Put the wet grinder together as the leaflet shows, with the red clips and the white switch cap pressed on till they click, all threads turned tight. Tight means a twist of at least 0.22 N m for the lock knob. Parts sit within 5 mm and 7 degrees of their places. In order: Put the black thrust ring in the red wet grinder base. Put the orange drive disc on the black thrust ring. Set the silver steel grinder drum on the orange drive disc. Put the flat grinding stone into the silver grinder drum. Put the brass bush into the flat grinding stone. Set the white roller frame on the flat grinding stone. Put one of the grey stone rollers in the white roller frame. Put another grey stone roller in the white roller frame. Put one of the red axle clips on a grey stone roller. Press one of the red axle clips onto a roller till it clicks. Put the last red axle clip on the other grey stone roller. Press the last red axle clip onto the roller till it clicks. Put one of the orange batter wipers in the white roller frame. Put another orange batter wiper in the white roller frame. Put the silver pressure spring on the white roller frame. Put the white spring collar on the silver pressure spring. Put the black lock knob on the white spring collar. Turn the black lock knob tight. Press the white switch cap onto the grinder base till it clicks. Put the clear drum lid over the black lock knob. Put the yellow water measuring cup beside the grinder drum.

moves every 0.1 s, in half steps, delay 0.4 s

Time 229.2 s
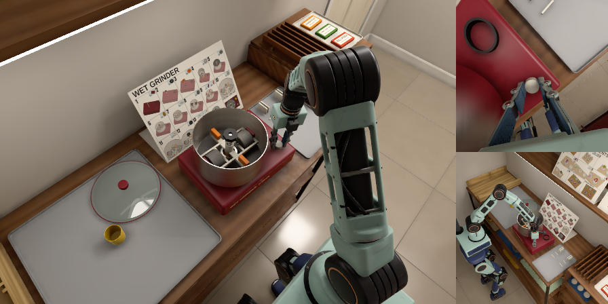C557 R557706391500600500597500524031e549576328

hold
hold
hold
hold
R500484500
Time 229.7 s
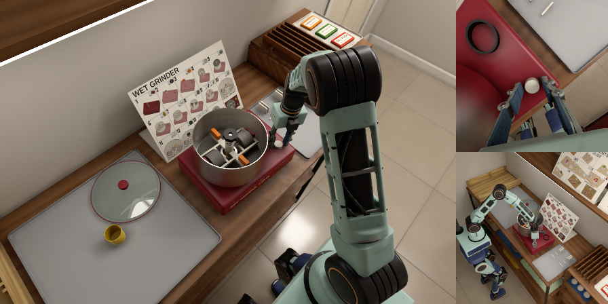C557 R557705392500600501597500524044e549576327

R500464500
R498434500
R496410499
R488390498
R477386493
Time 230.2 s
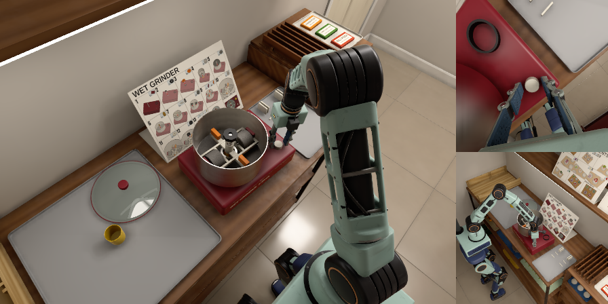C557 R557703391500600501597500524044e549575327

R461392489
R447402487
R428432480
R413466476498500500503
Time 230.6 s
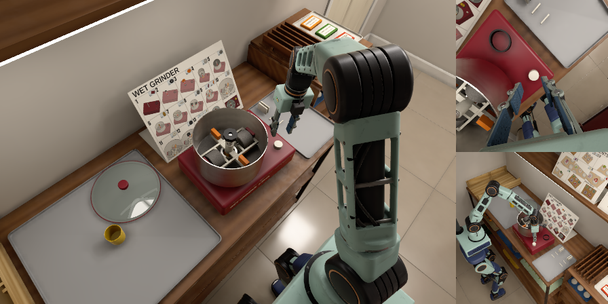C557 R556683391500600501597500523044e551568317

R393488471
R385498468e460506482
R383500468e458508486
R381502467500502500500
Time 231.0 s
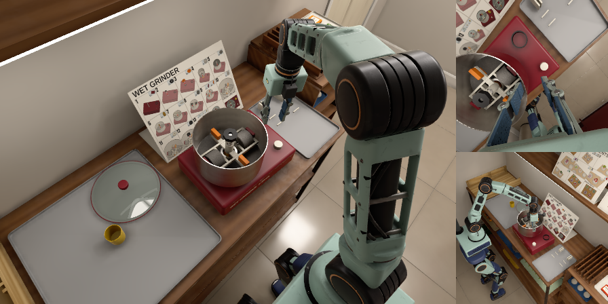C557 R543665387500600501597500523045e552562306

R384502466
R382502465
R381502467
R383504468498502500503
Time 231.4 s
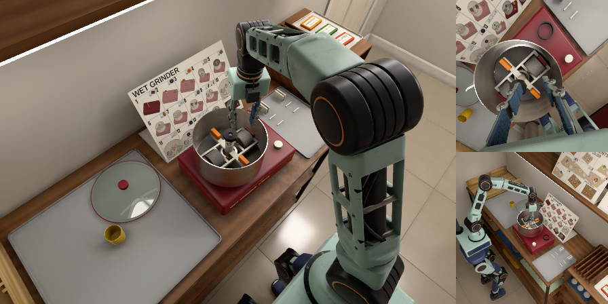C557 R518664380500600501597500523047e544563302

R381514467
R385528468
R393544469
R397556471
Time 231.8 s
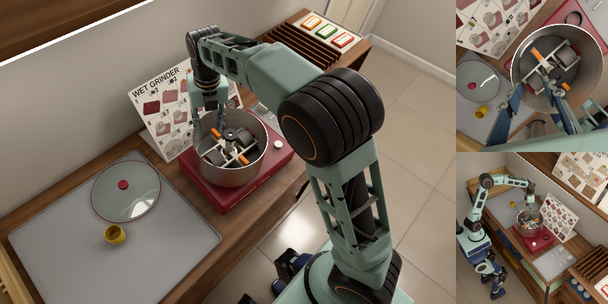C557 R493664373501600501597499522047e535566301

R403566474
R403572472502502502500
R407576475
R409574475
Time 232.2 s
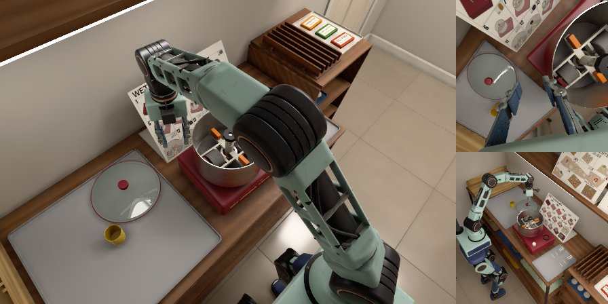C557 R468672366501600500598499522050e522574302

R407576475
R407576475
R414572478
R422564479
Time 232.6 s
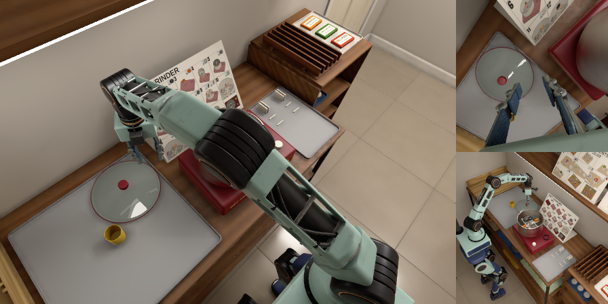C557 R447687360501600500598499521050e509588303

R443546486
R463528493
R482512498
R496504501
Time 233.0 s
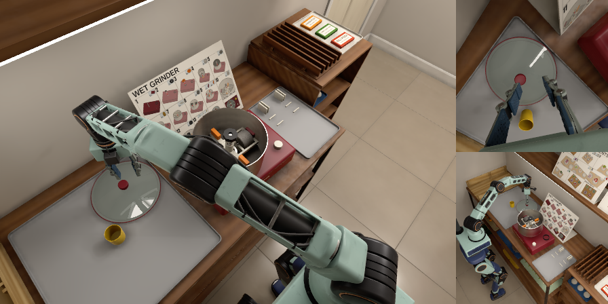C557 R428703355502600500598498521050e497608305

hold
hold
R499510504
R501520504500502502500
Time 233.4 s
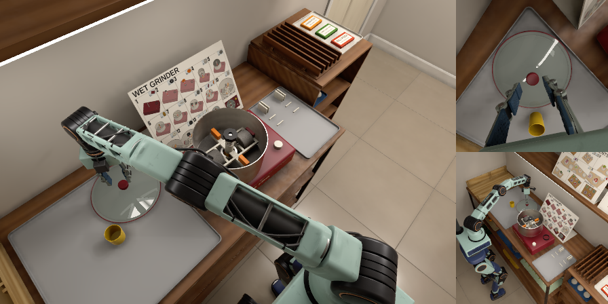C557 R421708353501600501598499521050e493620307

R503532505
R502538502
R500536500
R500526500
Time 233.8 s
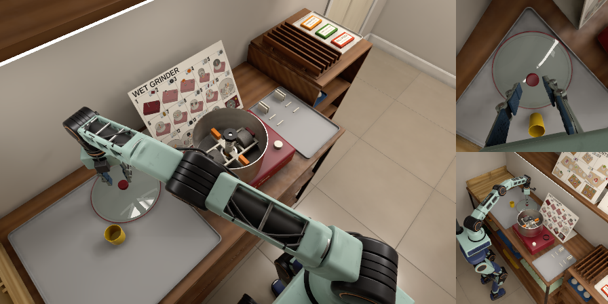C557 R421709353500600501598500521050e494620307

hold
R500504500
hold
hold
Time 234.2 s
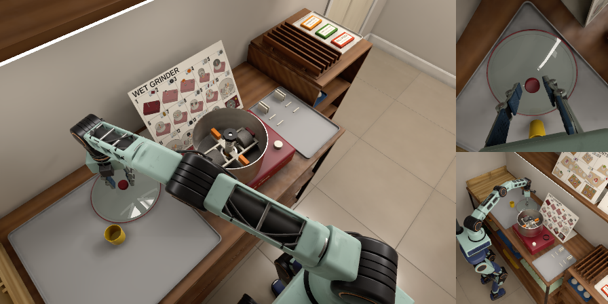C557 R422717354500600500598500520050e493623308

hold
R500500500500500500471
hold
hold
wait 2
